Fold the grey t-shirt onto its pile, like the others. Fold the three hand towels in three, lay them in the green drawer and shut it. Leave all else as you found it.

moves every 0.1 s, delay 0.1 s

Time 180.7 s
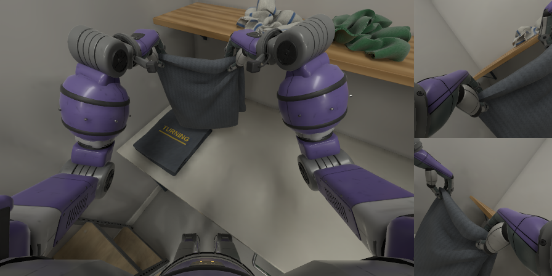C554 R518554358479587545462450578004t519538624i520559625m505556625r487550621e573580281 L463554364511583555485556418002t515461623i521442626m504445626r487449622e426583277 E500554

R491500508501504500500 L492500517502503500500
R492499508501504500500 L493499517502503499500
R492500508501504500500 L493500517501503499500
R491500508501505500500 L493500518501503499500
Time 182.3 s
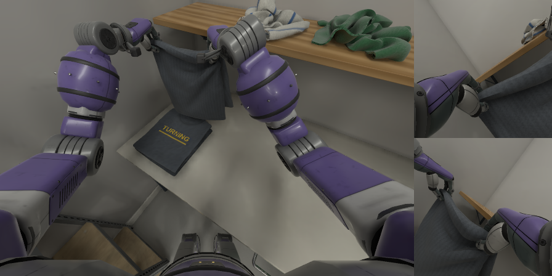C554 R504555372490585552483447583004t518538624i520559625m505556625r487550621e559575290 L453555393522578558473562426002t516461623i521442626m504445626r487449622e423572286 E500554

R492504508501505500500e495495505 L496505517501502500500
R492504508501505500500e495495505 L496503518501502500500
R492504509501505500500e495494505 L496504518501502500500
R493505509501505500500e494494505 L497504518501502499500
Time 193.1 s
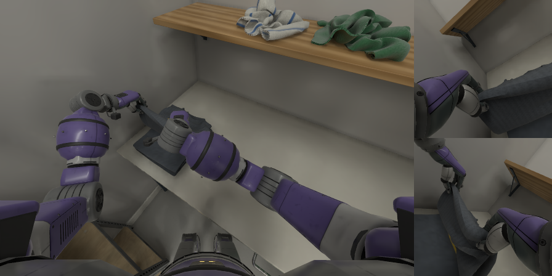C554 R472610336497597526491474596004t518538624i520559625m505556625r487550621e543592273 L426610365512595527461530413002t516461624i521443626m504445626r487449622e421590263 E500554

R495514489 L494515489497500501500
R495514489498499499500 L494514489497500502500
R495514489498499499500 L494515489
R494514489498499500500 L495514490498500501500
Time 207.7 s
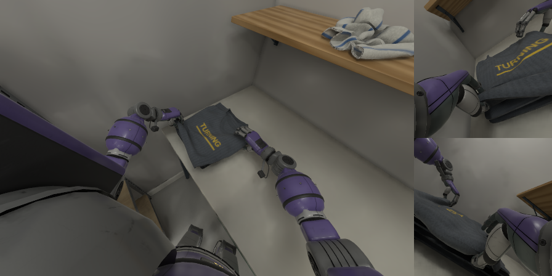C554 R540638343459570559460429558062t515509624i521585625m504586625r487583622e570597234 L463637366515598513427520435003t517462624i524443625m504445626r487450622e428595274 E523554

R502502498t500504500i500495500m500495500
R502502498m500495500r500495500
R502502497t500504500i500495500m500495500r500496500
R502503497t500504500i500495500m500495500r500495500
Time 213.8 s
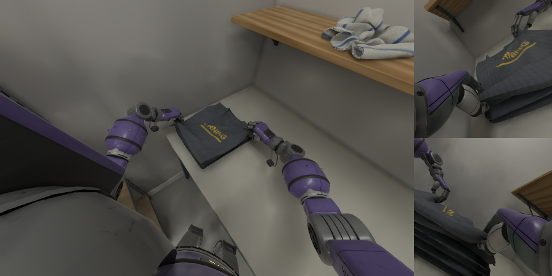C554 R550634353459570559460428557004t515540623i516559626m504557626r487550622e571591246 L463637366515598513427520435003t517462624i524443625m504445626r487450622e428595274 E523554

hold
hold
L499501499
Lt501476489i496515494m500510495r501500500
L498500499t500490496i497506497m500502497r500495500
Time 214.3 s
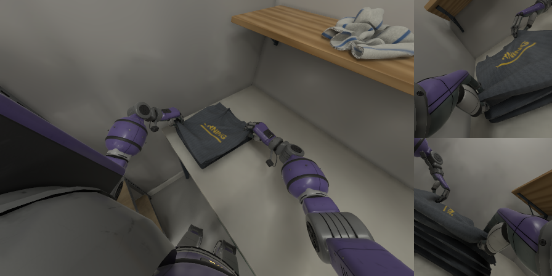C554 R550635354459570559460429557004t515540623i516559626m504557626r487550622e571591247 L463637366515598513427520435003t517462624i524443625m504445626r487450622e428595273 E523554

L498500499t499500500i498500500m500498499r500493500
Lt499508501i500494500m500493499r500487500
L499500500t499509501i500494500m500493499r500491499
Lt499508500i500494499m500494499r500494500
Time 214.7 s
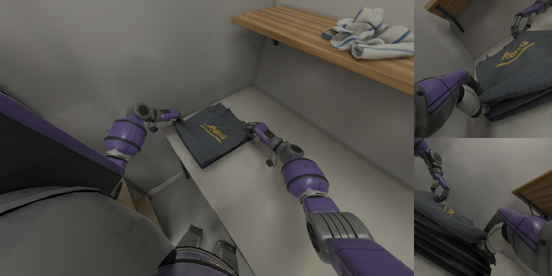C554 R550635354459570559460429557004t515540623i516559626m504557626r487550622e571591247 L462637366515598513427520435011t515466625i521439626m504440625r487440622e427595273 E523554

Lt500504500i500498500m500498500
Lt500500499
L500500500t500501500i500499501m500499501r500497500
Lt500501500i500499500
Lt500503500i500497500m500497500r500496500
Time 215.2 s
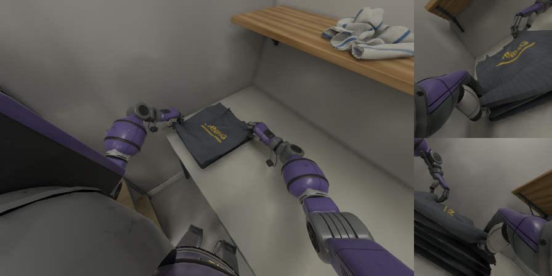C554 R550635354459570559460429557004t515540623i516559626m504557626r487550622e571591247 L462637366515598513427520435020t515471624i521436626m504436625r487436622e427595273 E523554

Lt500503500i500496500m500496500r500496500
Li500497500
hold
Lt500502500i500498500m500498500r500498500
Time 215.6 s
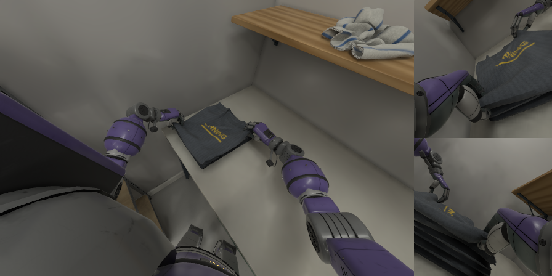C554 R550635354459570559460429557004t515540623i516559626m504557626r487550622e571591247 L462637366515598513427520435027t515474624i521432626m504432625r487431622e427595273 E523554

L499499500t500504500i500497500m500497500r500497500
hold
hold
Lt501502500i500498500m500498500r500498500
Lt501503500i500497500m500497500r500497500
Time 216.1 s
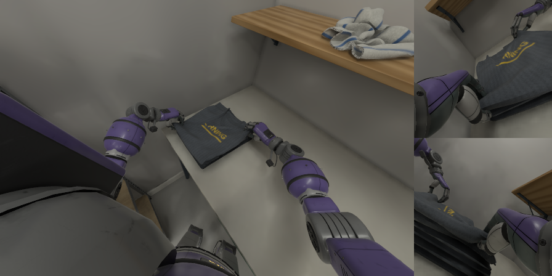C554 R550635354459570559460429557004t515540623i516559626m504557626r487550622e571591247 L462636366515598513427520435034t514478624i521429626m504429626r487428622e427595273 E523554

hold
Lt500502500
L501499500
L501494499
L501489499
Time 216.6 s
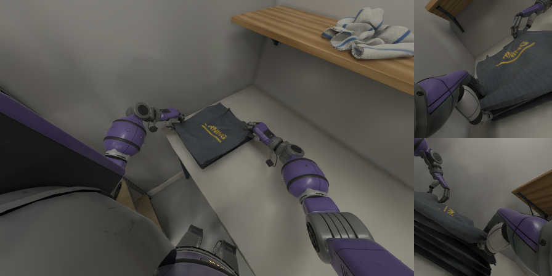C554 R550635354459570559460429557004t515540623i516559626m504557626r487550622e571591247 L462636366515598513427520435039t515481624i521426626m504426626r487425622e427595273 E523554

L501482500
L502478500
L503477501
L504479501t500501500i500499500m500499500r500499500
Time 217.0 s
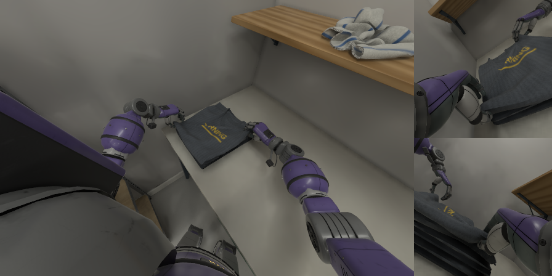C554 R550635354459570559460429557004t515540623i516559626m504557626r487550622e571591247 L463630365515598513427520435040t515481624i521426626m504426626r487425622e425594273 E523554

L507483503500498500500e505500504
L511486506500495500500t500502500i500498500m500498500r500498500
L517489510500494500500t500502500i500498500m500498500
L522490513500494500500t500502500i500498500m500498500r500498500
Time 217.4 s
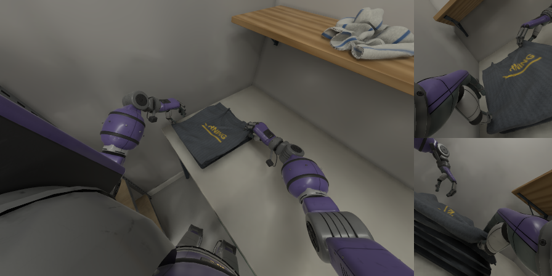C554 R550635354459570559460429557004t515540623i516559626m504557626r487550622e571591247 L466622367514598514429520432042t515481624i521425626m504425626r487424622e427594275 E523554

L527491516500494500500t500502500i500498500m500498500r500498500
L529492517500494500500t500502500i500498500m500498500r500498500
L530494517500494500500t500503500i500498500m500498500r500498500
L529496517501493500500t500502500
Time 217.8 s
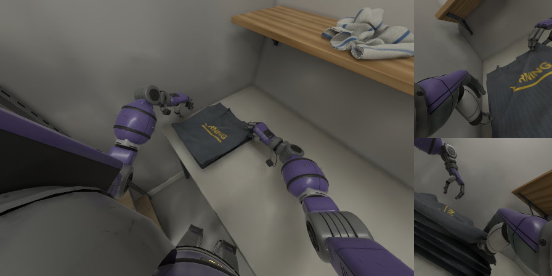C554 R550635354459570559460429558004t515540623i516559626m504557626r487550622e571591247 L476619373513598514435519426046t515484624i521422626m504422626r487422622e434594281 E523554

L528498516500493500500
L527499514499493501500
L528500513499493501500
L529502512499493501500
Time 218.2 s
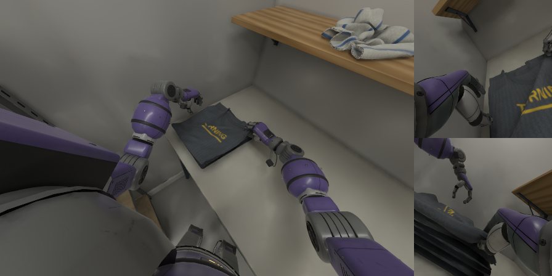C554 R550635354459570559460429558004t515540623i516559626m504557626r487550622e571591247 L487618380511598515443519420049t515485624i521421626m504421626r487421622e444594287 E523554

L529502512499493501500
L530503512499493501500
L530505512499493501500e520492513
L528506511499494501500e514491514
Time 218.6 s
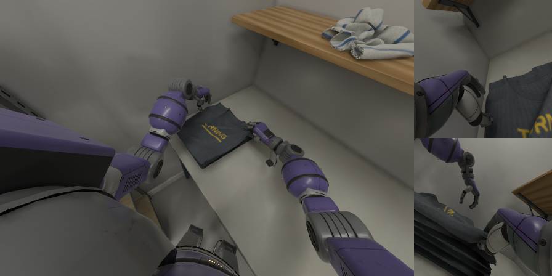C554 R550635354459570559460429558004t515540623i516559626m504557626r487550622e571591247 L499618385509599514451516415049t515485624i521421626m504421626r487421622e455592291 E523554

L518503507500496501500e507493510
L507501502
hold
R500500500
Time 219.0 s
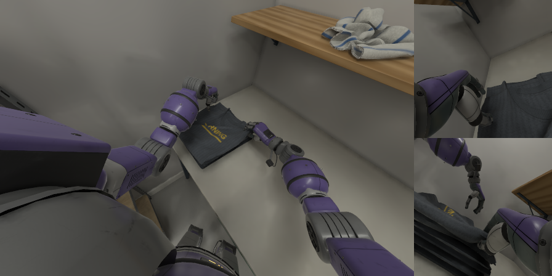C554 R550635354459570559460429557004t515540623i516559626m504557626r487550622e571591247 L507620387507599513456515412049t515485624i521421626m504421626r487421622e459589295 E523554

hold
hold
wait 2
L502509506497499501500t500499500i500501500m500501500r500501500e501494509
L504518512495498502500t500497500i500503500m500503500r500503500e503487517
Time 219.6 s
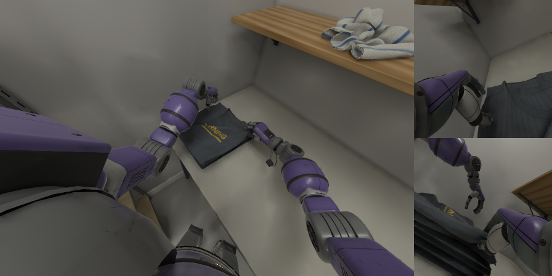C554 R550635354459570559460429557004t515540623i516559626m504557626r487550622e571591247 L506620387507599514455515412049t515485624i521421626m504421626r487421622e459589295 E523554

L504521514494497503500t500495500m500502500e508484518
L503518512494497503500t500498500m500502500
L503517508493498503500t500497500i500503500m500502500r500502500
L502515505494498503500t501491499i500506499m500504499
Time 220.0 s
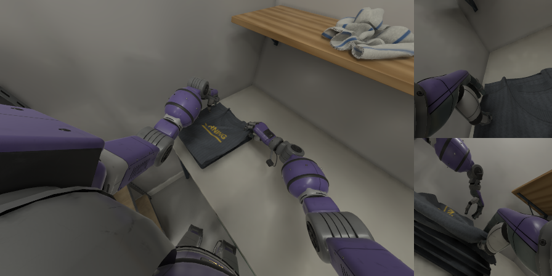C554 R550635354459570559460429557004t515540623i516559626m504557626r487550622e571591247 L508628392503600506458506409043t515482624i521424626m504423626r487423622e462584301 E523554

L501512503t500499500i500502500m500501500
L500511501i500499500m500501500
L500510500500500500500
L500509500
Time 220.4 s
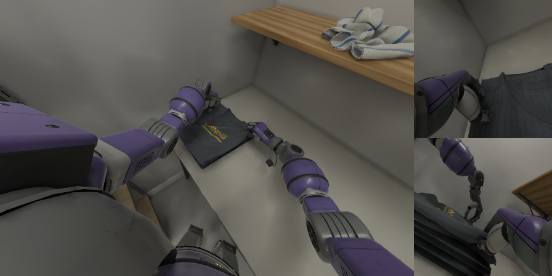C554 R550635354459570559460429558004t515540623i516559626m504557626r487550622e571591247 L508633393500600500460500408037t515479624i521427625m504425625r487425622e466580304 E523554

L501507500
L500505500
L500503500
hold
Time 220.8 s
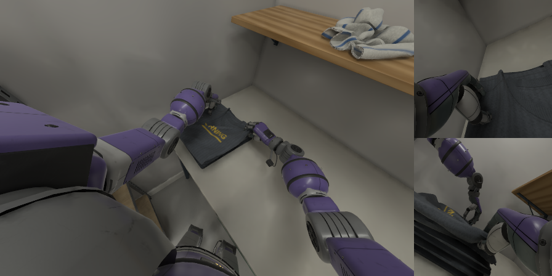C554 R550635354459570559460429558004t515540623i516559626m504557626r487550622e571591247 L508636393500600500460500408040t515480624i521425625m504426625r487425622e466580305 E523554

L500501500
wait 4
L500501500
hold
L500501500
hold
Lt500501501
hold
hold
L502500502t500501500
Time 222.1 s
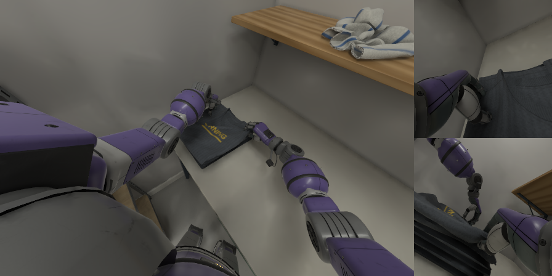C554 R550635354459570559460429558004t515540623i516559626m504557626r487550622e571591247 L508636393500600500460500408040t515481625i521425625m504426625r487425622e466580305 E523554

R501501499 L504500504
L505500506
R502501499 L505500506
R501501499 L506500505
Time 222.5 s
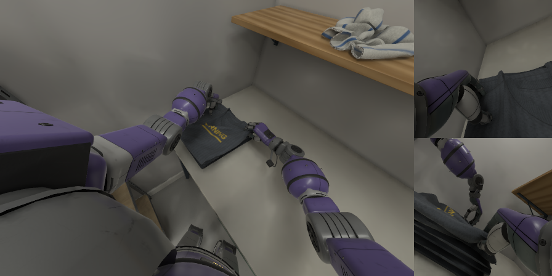C554 R550635353459570559460429557004t515540623i516559626m504557626r487550622e571591247 L509636395500600500460500408041t515482625i521425625m504426625r487425622e468578306 E523554

R501501498 L506500505t500499499
R501501498 L506500505
L505500506
R501501499 L505500506t500499500
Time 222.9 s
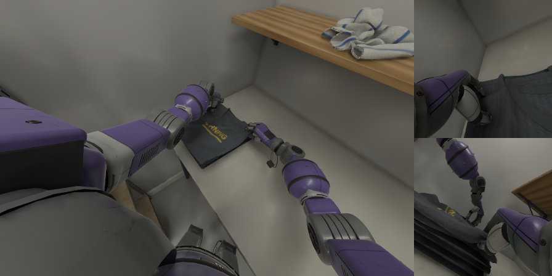C554 R551635353459570559460429557004t515540623i516559626m504557626r487550622e571591246 L512637397500600500460500408041t515481624i521425625m504426625r487425622e471574308 E523554

R501501499 L505500506
R501501499 L506500506
R501501499 L505500505
R501501499
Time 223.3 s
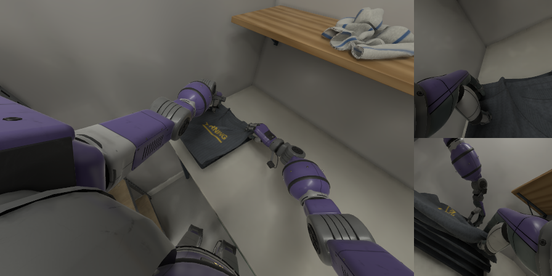C554 R551636352459570559460429557004t515540623i516559626m504557626r487550622e571591246 L514637399500600500460500408040t515481624i521425625m504426625r487425622e475568312 E523554

L501500501
hold
hold
hold
L500502500
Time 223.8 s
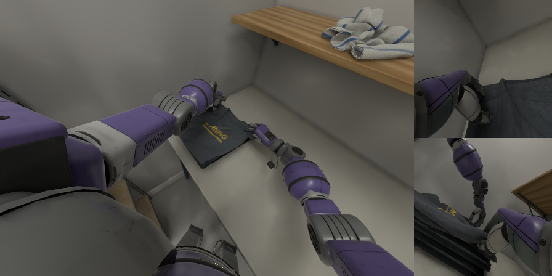C554 R551636352459570559460429557004t515540623i516559626m504557626r487550622e571591246 L514636400500600500460500408040t515481624i521425625m504426625r487425622e477564313 E523554

L499503500
L499503499
L499503499
hold
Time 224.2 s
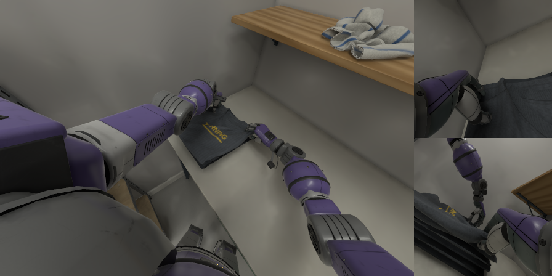C554 R551636352459570559460429557004t515540623i516559626m504557626r487550622e571591246 L514637400500600500460500408040t515481624i521425625m504426625r487425622e477564313 E523554

hold
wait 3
L500500499r500503500
L499500497t500494499i500504499m500502499r500507500
L498501496t501484497i500509498m500505499
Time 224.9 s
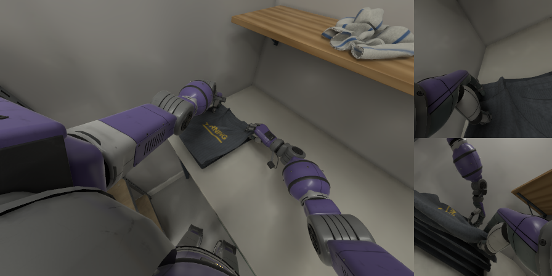C554 R551636352459570559460429557004t515540623i516559626m504557626r487550622e571591246 L514638399500600500460500408040t515481624i521425625m504426625r487425622e477564313 E523554

L498501496t502482496i500510498m500506498
L498500497t502476493i499514497m500508498r500502500
L498501497t502479492i499513497m500509498r500503500
L499500498t501484494i499511497m500508499r500504500
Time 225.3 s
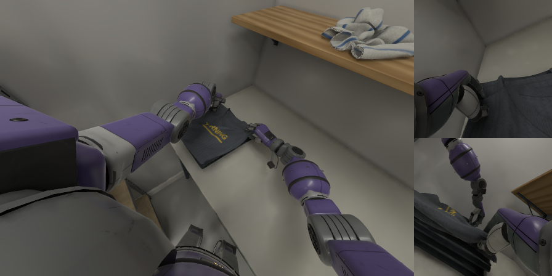C554 R551636352459570559460429557004t515540623i516559626m504557626r487550622e571591246 L513638398500600500460500408013t516462620i521436623m504432624r487432622e474570310 E523554

L499500497t501491497i500508498m500506499r500506500
L499500497t501493498m500504500r500505500
L499500498m500504500r500505500
L499500498i500509498m500504500r500504500
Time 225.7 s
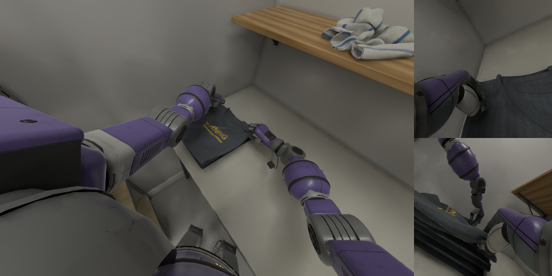C554 R551636352459570559460429557004t515540623i516559626m504557626r487550622e571591246 L513638397500600500460500408000t517454619i520440623m504439623r487437622e473573309 E523554

Lt501492497i500510497m500505499
L499501498t501491497i500511497r500503500
Lm501504499r500503500
L500500499t501487494i499513495m501506498
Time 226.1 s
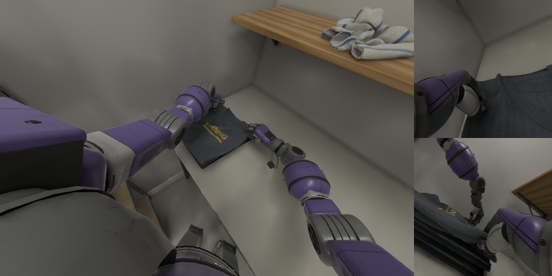C554 R551636352459570559460429557004t515540623i516559626m504557626r487550622e571591246 L513638396500600500460500408000t517455619i521441624m504441624r487441622e472574308 E523554

L500500499t501487494i499513495r500503500
Lt501484493i499515495m500507498
hold
Lt501483492i499516494m500507497
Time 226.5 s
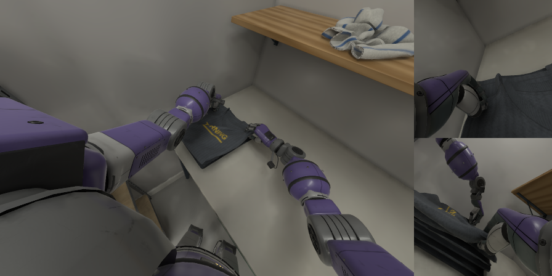C554 R551636352459570559460429558004t515540623i516559626m504557626r487550622e571591246 L512638396500600500460500408000t517455620i521441625m504442624r487444622e471575308 E523554

Lt501482492i499517494m500508497r500502499
Li499517493
hold
Lt501480490i498518492m501509496r501502500
hold
hold
Li499519492
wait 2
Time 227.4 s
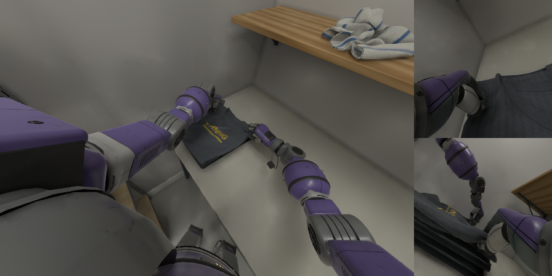C554 R551636352459570559460429557004t515540623i516559626m504557626r487550622e571591246 L512638396500600500460500408000t518454621i522441625m504443625r488447622e471575308 E523554

hold
L500495500503500499500
L500491499505500498500
L499489499506500497500
L500490500506500497500
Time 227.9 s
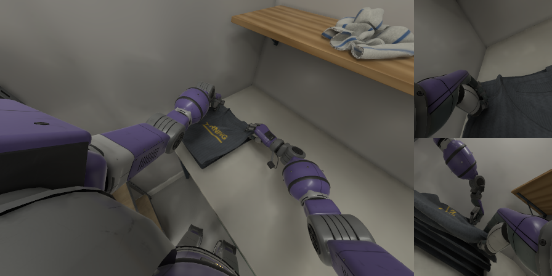C554 R551636352459570559460429558004t515540623i516559626m504557626r487550622e571591246 L513636396501600504460504409000t518454621i523441626m504443625r488447622e470577306 E523554

L501492501506500497500
L502494501507500497500
L502496502506500497500
L503498502505500498500
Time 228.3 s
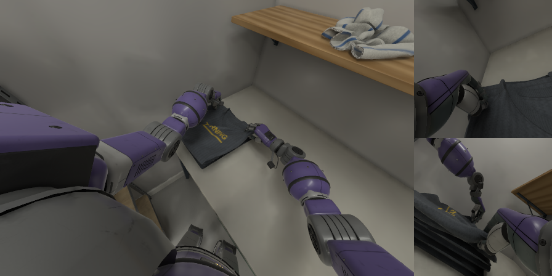C554 R551636352459570559460429557004t515540623i516559626m504557626r487550622e571591246 L513633396506599513460514409000t518454621i523441626m504443625r488447622e467582302 E523554

L504498504505500498500
L506499504505500498500
L506499505505500498500
L507500506505500498500
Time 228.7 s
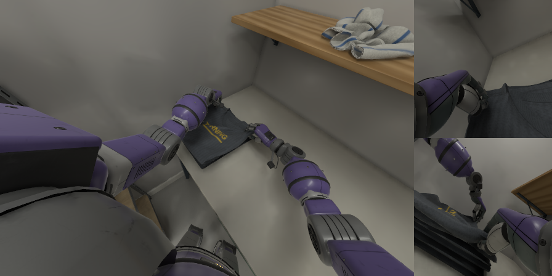C554 R551636352459570559460429557004t515540623i516559626m504557626r487550622e571591246 L515632398508598520461521411000t518454621i523441626m504443625r488447622e467583301 E523554

L506500507505500498500
L506500506505500498500
L506501506
L506503505
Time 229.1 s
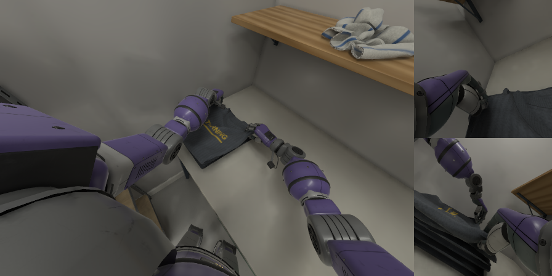C554 R551636352459570559460429558004t515540623i516559626m504557626r487550622e571591246 L517632401511596526461529412000t518454621i523441626m504443625r488447622e468583301 E523554

L506505505
L505507505
L503505503
hold
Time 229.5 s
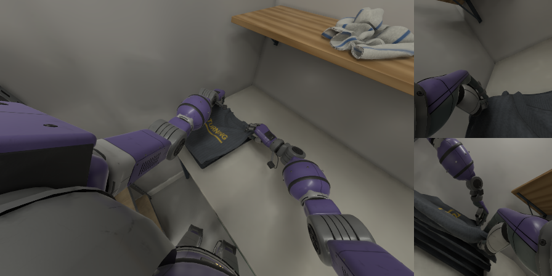C554 R551636352459570559460429558004t515540623i516559626m504557626r487550622e571591246 L520633403512596527462529413000t518454621i523441626m504443625r488447622e471579304 E523554

hold
hold
hold
R499502501 L500503500
R498503502 L500505500
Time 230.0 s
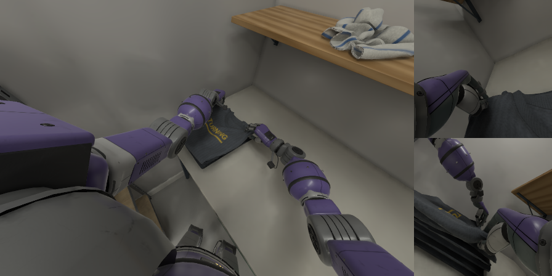C554 R551636352459570559460429558004t515540623i516559626m504557626r487550622e571591246 L520634403512596527462530413000t518454621i523441626m504443625r488447622e472579304 E523554

R498503503 L500505500
R498502504i504479492 L500504500t500483492i497517493
R498501503t503521491i504482493m500492496r500502500 L500502501t499490496i497513495m500506498
R498500503t500506498i502492497m500498498r500506500 Lt499492497i498512496m500505498
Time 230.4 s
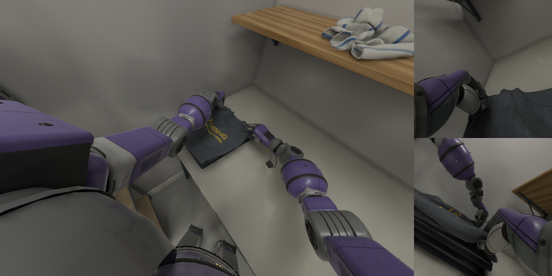C554 R550637353459570559460429557004t517540623i521559626m504558626r487550622e570591248 L520636403512596527462530413000t518454621i522441626m504444625r488447622e472578305 E523554

R498499502t498495501i498501499m500502499r501507500 L501500502t499496499i499509497m500503499r499499500
R498498503t498495501i499500499m500501499r500507500 L501500502t498505502i500503499m500499500r499495500
R498498503t498490501i500505499m500506500r500508500 L502499503t498512503i500497500m500494500r500492500
R498497503t499495500i500502499m500503500r500504500 L501500502i500498500m500496500
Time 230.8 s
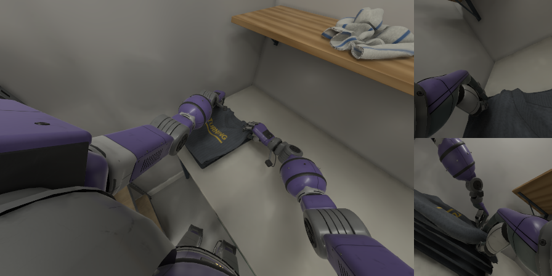C554 R550637354459570559460429558011t516534625i521560626m504559625r488558622e570590249 L520636404512596527462529412000t517458623i521443625m504443625r487445621e473577305 E523554

R499497502t499490500i500507499m500507500r500508500 L501499503t498513501i500492500m500492500r500491500
R499496502t499496500i500502500m500501500r500503500 L501499503t499504500i500498500m500498500r500497500
R499497502t500494500i500506501m500506500r500508500 L502499503t500506500i500493500m500494500r500493500
R499497502t501500500i500502501m500503500r500504500 L502500503t500502500i500498500m500498500r500498500
